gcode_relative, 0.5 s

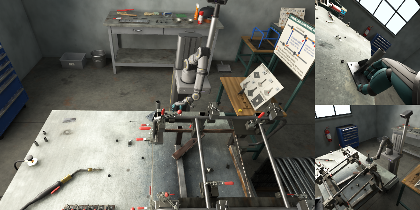R 385 -133 119, 12 -22 -97, -26 -95 18, 28, tips 13 19 105, 18 59 105, 3 59 105. Base. Camera 1550 -329 1198, -76 3 -66, 1 100 3

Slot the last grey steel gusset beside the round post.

G91 G1 X48.1 Y140.4 Z9.1 A-6.1 B6.5 C19.7 S27.6
